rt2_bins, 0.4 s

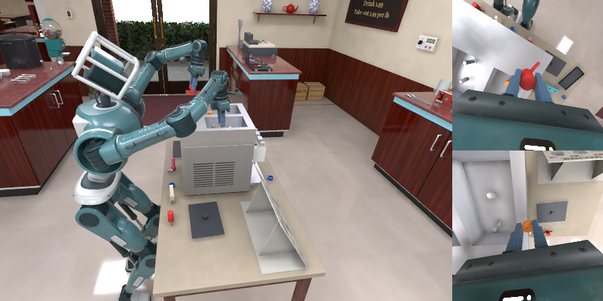R 510 17 432, 7 0 -100, 21 -98 1, 20. L 384 292 512, -20 -7 -98, -31 95 0, 27. Base. Camera 374 -1060 944, 13 85 -52, 99 -13 3

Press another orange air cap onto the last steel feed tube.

0 111 184 115 129 126 95 255 128 128 128 128 128 128 254 128 128 128
